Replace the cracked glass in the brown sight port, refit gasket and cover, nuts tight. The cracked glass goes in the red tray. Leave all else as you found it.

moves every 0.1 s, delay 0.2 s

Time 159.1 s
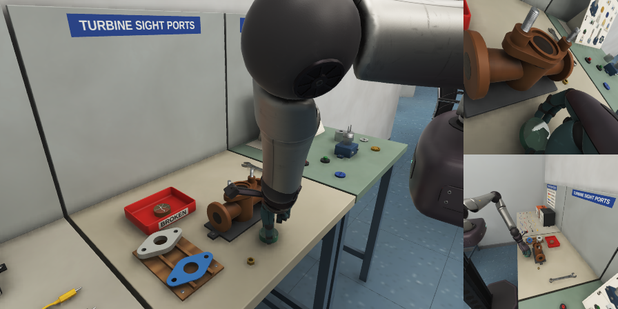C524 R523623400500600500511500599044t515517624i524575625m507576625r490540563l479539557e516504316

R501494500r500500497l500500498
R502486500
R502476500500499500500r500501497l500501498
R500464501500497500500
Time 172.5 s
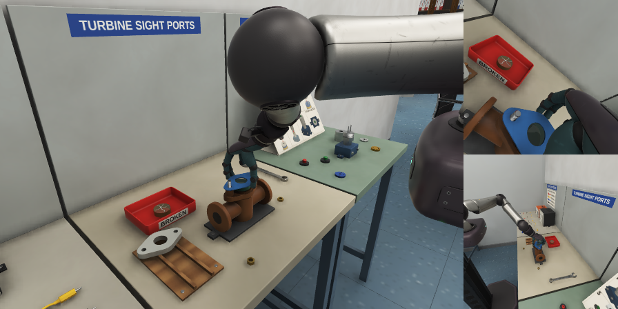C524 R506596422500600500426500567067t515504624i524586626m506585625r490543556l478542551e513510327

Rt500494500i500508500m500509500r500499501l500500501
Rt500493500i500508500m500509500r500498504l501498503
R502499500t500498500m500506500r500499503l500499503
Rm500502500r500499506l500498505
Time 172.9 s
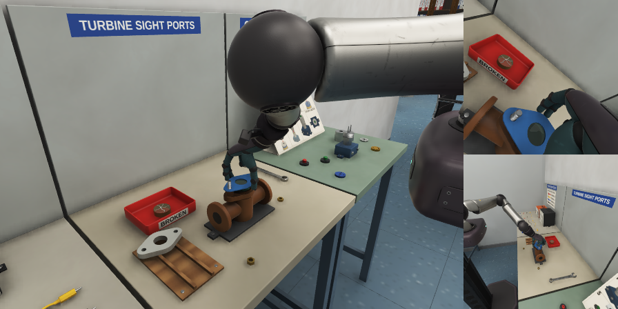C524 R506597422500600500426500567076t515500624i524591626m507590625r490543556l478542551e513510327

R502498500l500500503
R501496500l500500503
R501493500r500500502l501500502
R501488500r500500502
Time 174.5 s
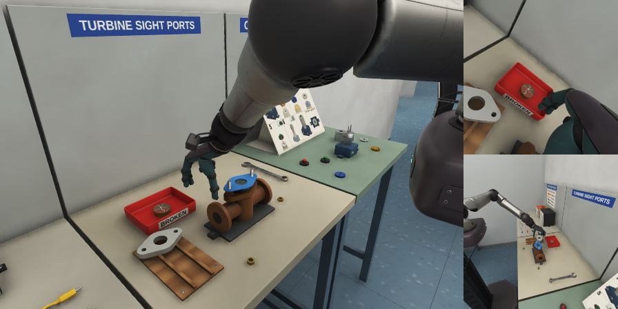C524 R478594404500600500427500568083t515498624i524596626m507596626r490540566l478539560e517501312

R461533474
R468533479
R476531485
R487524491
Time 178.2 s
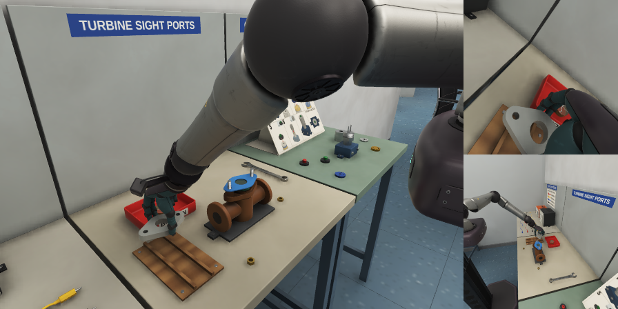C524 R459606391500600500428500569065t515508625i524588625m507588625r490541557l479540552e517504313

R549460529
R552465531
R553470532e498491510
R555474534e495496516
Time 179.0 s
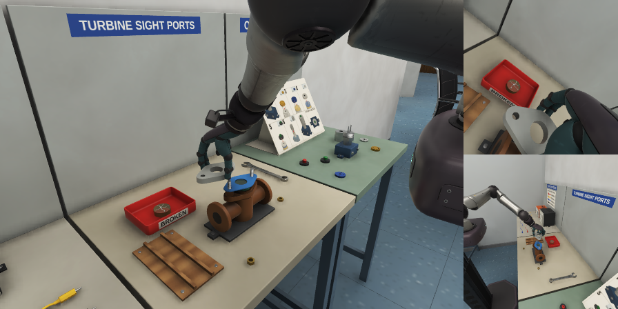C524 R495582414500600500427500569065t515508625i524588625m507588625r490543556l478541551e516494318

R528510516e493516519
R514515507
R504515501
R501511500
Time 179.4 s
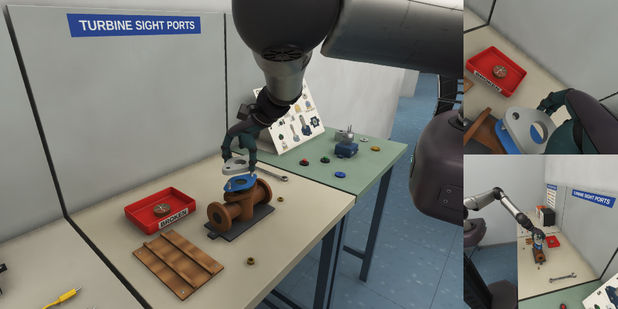C524 R506585421500600500427500569065t515508625i524588625m507588625r490543556l478541551e514498326

R501506500
R502503501
hold
hold
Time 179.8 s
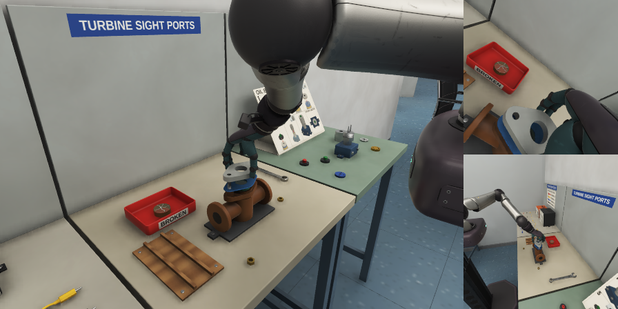C524 R506588421500600500427500569065t515508625i524588625m507588625r490543556l478541551e513500326

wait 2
R501498500
R501499500
hold
R501501500
R501502500
R502503500
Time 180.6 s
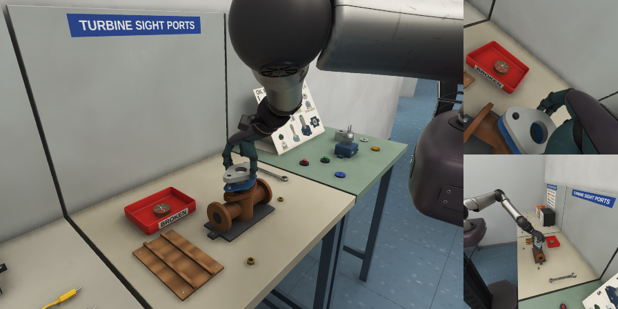C524 R506589421500600500427500569065t515508625i524588625m507588625r490543556l478541551e513501327

R502504500
R502505500
R501505500
R502505500
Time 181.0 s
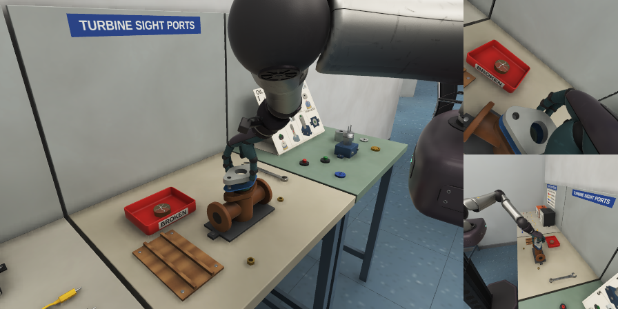C524 R506591421500600500427500569065t515508625i524588625m507588625r490543556l478541551e513502327

R502505500
R502505500
R501505500t501518498i499490500m500490499e500509500
R501504500t500502500i500499500m500499500
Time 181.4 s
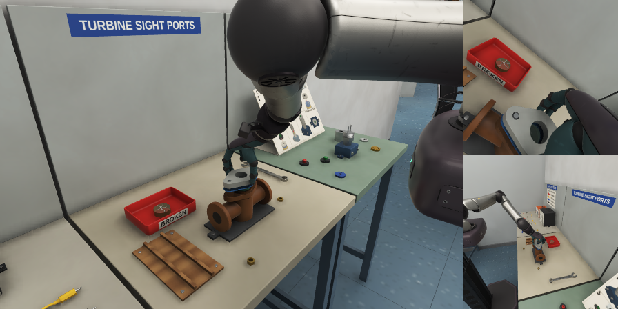C524 R506593421500600500427500569065t515508625i524588625m507588625r490543556l478541551e513503327

R501502500t500498500i500502500m500502500
Rt500497500i500504500m500504500
Rt500490500i500509500m500509500r500499502l500500502
Rr500500504l500499503
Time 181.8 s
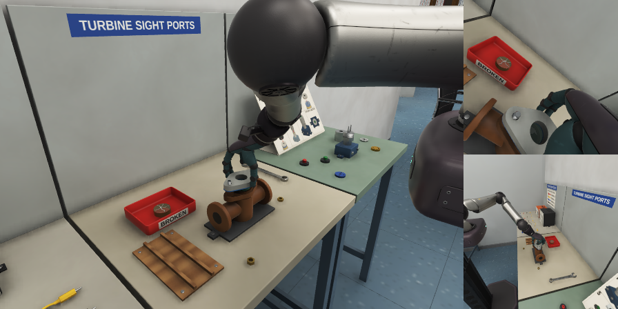C524 R506595421500600500427500569068t515505624i524589625m507589625r490543556l478541551e513506327

Rt500495500i499503500m500503500r500499503
Rr500498507l501499505
R501498500t500501500
R501497500t500501500r500499505l500500503
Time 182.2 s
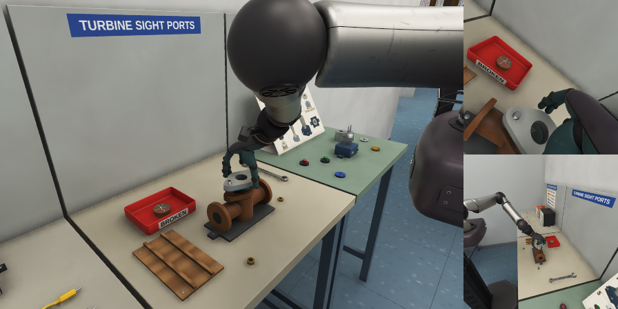C524 R506595421500600500427500569086t515496624i524597626m507597625r490542560l478540554e513506327

R501493500l500500502
R502489500
R502485500
R502483500
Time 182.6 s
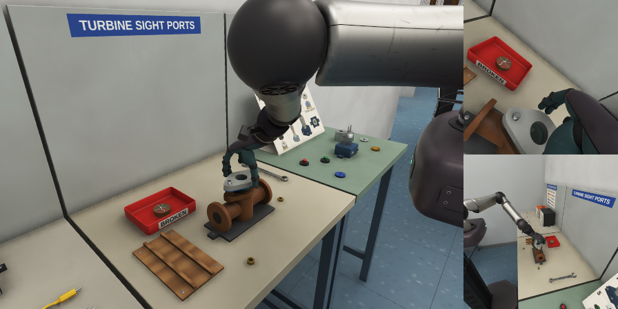C524 R506594421500600500427500569084t515497625i523596626m507596625r490540566l478539559e513504327

R502485500
R502490501
R501495500
hold
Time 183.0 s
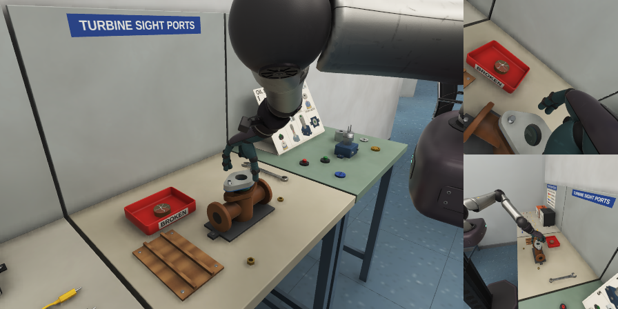C524 R506589421500600500427500569084t515497625i523596626m507596625r490540566l478539559e513501327

R501499500
hold
Rm499499500
Rt500498500i498502500m499489499
Rt500495499i495506499m498464486
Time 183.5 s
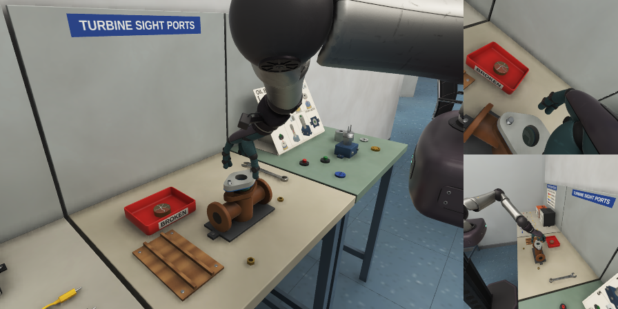C524 R506588421500600500427500569084t515497625i523596626m507596625r490540566l478539559e513499327

Rt500492499i493508499m499452462
Rt500493499i494506499m501465455
Ri497503499m501486467
hold
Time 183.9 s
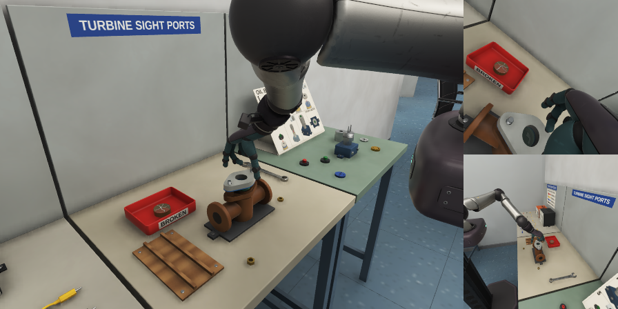C524 R506588421500600500427500569072t515490624i517604624m505550597r490540566l478539559e513499327

Rt500499500
hold
R502497500500496500500t500510501i499490500e499503499
R502493499500487500500t500514502i499488501e498505506
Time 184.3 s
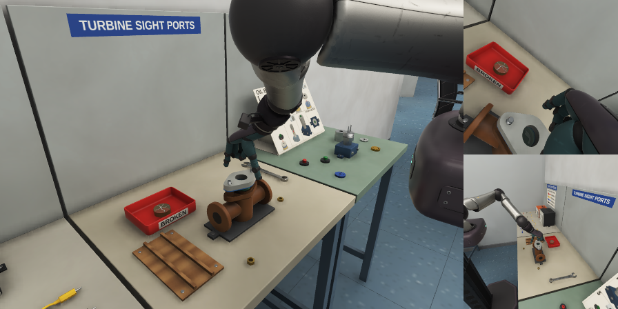C524 R506588421500600500427500569071t515488623i516603625m506544575r490540566l478539559e513499327

R502490494500477500500t500514501i500489498e497505510
R503491486500467500500i500489488e497507513
R503496477500462501500i501488482e497509511
R504504471500460501500t500501497i501490486e497514509
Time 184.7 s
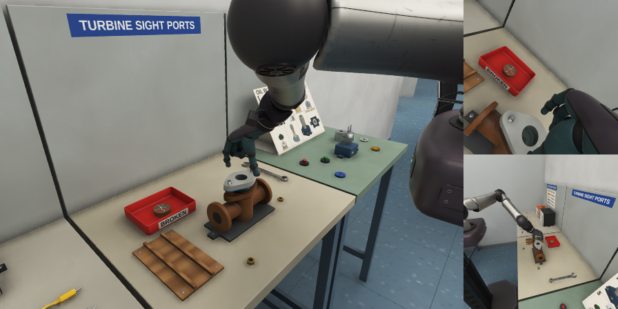C524 R506585419500600500413500550046t515504626i515586622m506544575r490540566l478539559e513501329

R504510469499461501500t500506493i501490494e497517507
R504515468499463500500t501511484i501490499
R505519469499465500500t501510484i501495499
R504520470499468500500t500508489i500497500
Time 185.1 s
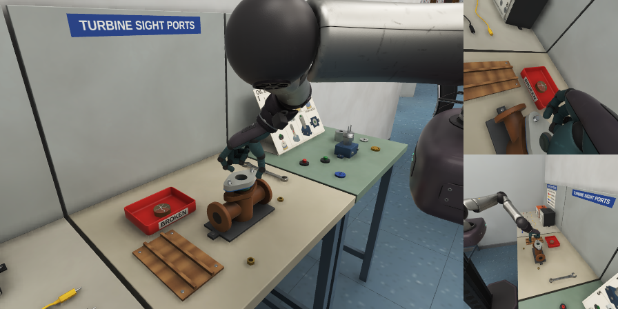C524 R507587410500600501401500511034t516509620i516573608m506544575r490540566l478539559e512505331

R504522472499470500500t500509496e501525500
R504522472499472500500t500503500i500497500m500500499
R504523473500473500500t500504499i501493497m500500498r500500498l501500499
R504524474500475501500t501502500i500500499m501500500r500501500l501500501
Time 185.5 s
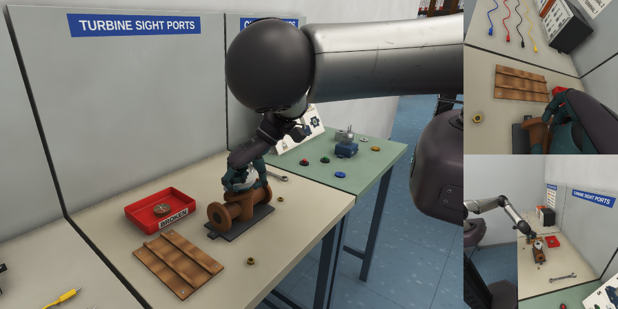C524 R508596398500600500405500468019t516522607i517568608m506544574r490540566l478539559e512515332

R503525475500477500500t501504498i501498499m501500500l501500500
R503526476500480500500t501509497i501494498m500500498r500501498l500500498e505522489
R503526476499482500500t500501500i499502501m499500501r500499500l500500501e506524488
R504528478500484500500r500499501e506521489
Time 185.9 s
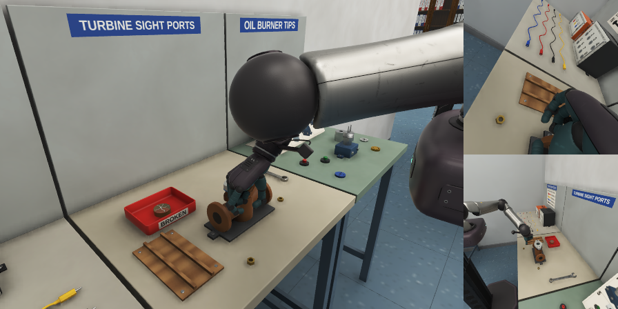C524 R509604389500600500419500442012t517527605i518563606m507544573r490541565l479539558e513522328

R503528479500486500500t500497502e506519491
R503529481500488500500e507520491
R503529484500489500500
R502527488500491501500e504514498
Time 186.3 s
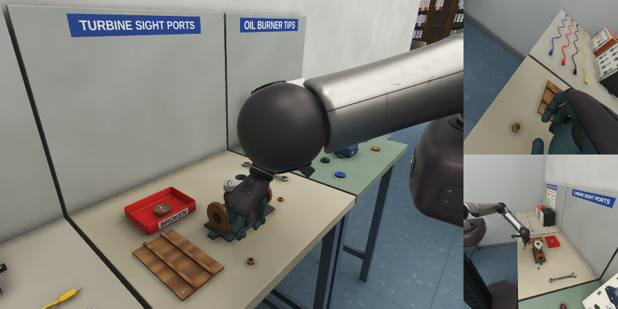C524 R509613383500600500429500429015t517526606i517568607m506543575r490540566l479539560e515527325

R502522492500494501500e500504504
R501515496500496500500e498498507
R502509498e497494507
R501504499500499500500e498496505
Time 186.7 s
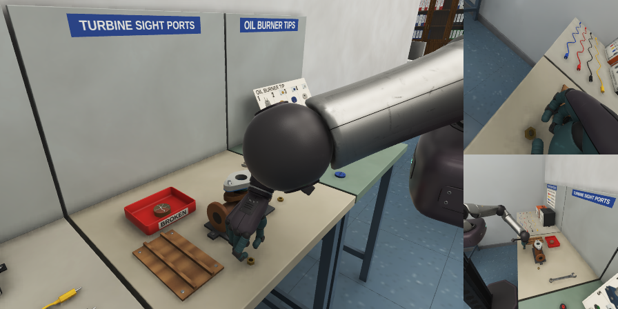C524 R510623378500600500437500423015t517526607i517568608m506543575r490540566l479539560e516533324

R501501500
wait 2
R501503500500499500500
R501507500500498500500
R501509500
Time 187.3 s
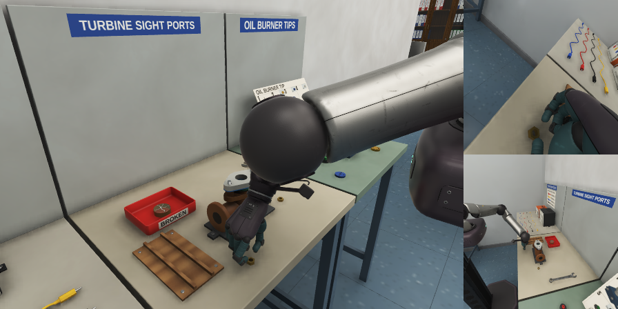C524 R510624378500600500438500422015t517526607i517568608m506543575r490540566l479539560e516531326

R502509500
R502506500
R502505500t500505500i500495500
hold
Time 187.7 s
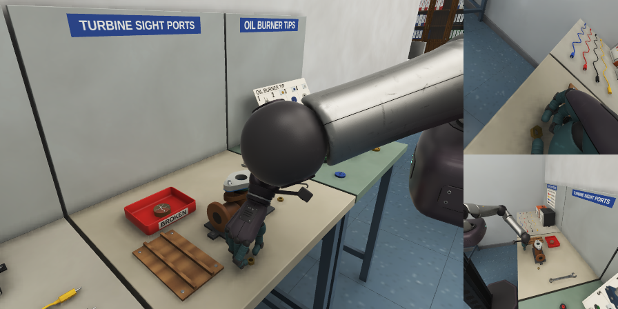C524 R510627378500600500439500421015t517526607i517568608m506543575r490540566l479539560e516533327

R501502500i500495500
Ri501495500
Rt500501500i500495500
Rt501502500i501495500
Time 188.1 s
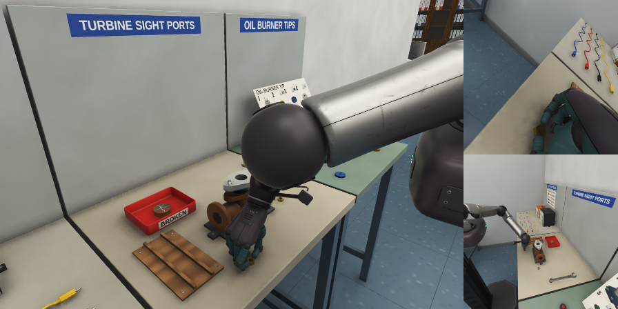C524 R510629378500600500439500421008t517530607i518564608m506543574r490540566l479539560e516534327

Rt500500499i500498499
Rt501504497i501495497m500500498r500501498l500500498
Rt501508496i502492495m500500497r500500497
Rt501510496i502491495m500500497r500500497l501500497
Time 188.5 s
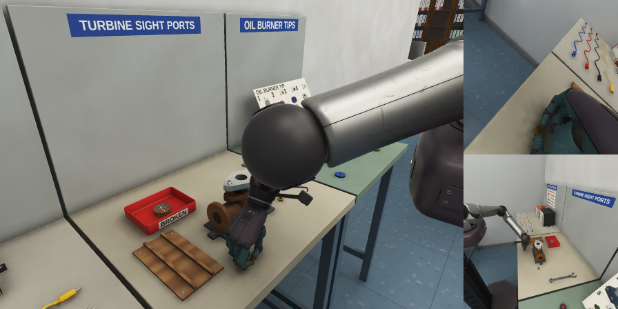C524 R510629378500600500439500421006t517531607i518560608m506543574r490540566l479539560e516534327

Rt501511495i502489494m500500497r500500497
Rm501500497r500500497l501500497
R501498500m501500497r500500497
R501494500t500510495i501488494m500500497r500500497l500500498
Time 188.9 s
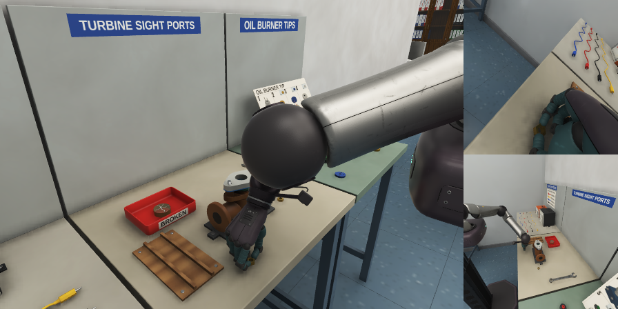C524 R510629378500600500439500421004t518532606i519560608m506543571r490540563l479539557e516534327

R501489501500493500500m500500497r500500497l500500498
R501483502500480500500e499497501
R500477504500464500500m500500497r499501498l500501498e496490508
R499471507499449500500e490472518
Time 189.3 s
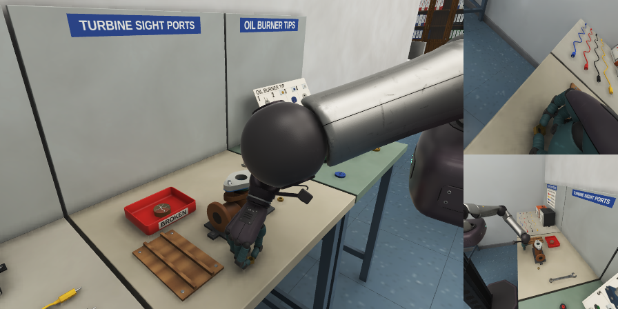C524 R510626378500600500443500418004t518532607i518560608m507544566r491540559l479540554e516533327

R498466512499440500500e488460522
R496464517500436500500m500501499r500501499l500501499e490459518
R495463520500435500500e494466509
R494465523500434500500e498478498
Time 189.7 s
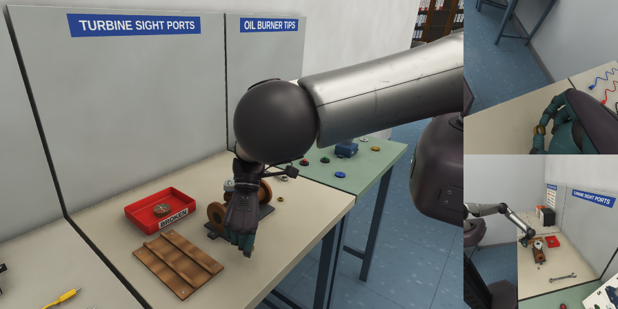C524 R509618380500600500490500401004t518532607i518560608m506544564r490541557l479541552e513526331

R494466524500434499500m500501499r500502499e501490488
R493468526501434499500
R493470526501434499500
R493472527500434500500
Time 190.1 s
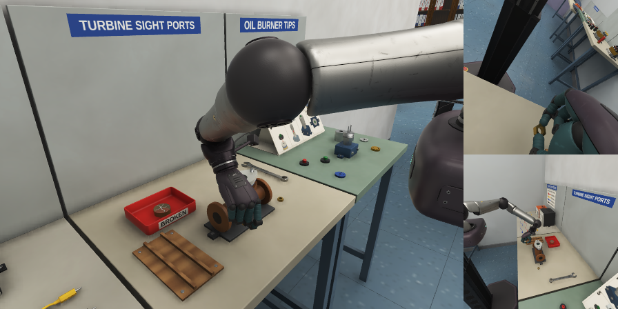C524 R507606388499600500564500423005t518532607i518560608m506545563r490542556l478541551e512516332

R492472528500434500500
R492473530500434500500e511502462
R491475531501433500500e512501462
R492478532501433500500e512496465
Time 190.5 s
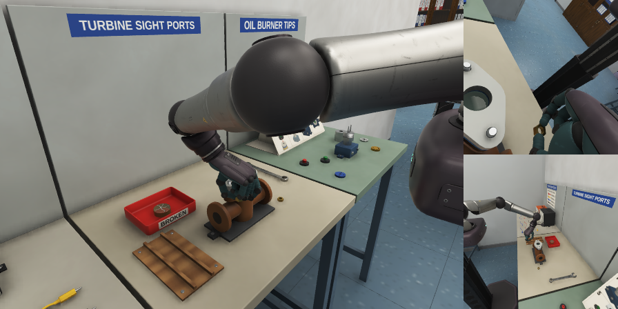C524 R504596397499600499600501491005t518532607i518560608m506545562r490543556l478541551e514516322

R492483531502438500500
R493492527502447500500
R495502520502462500500
R498511511501479500500
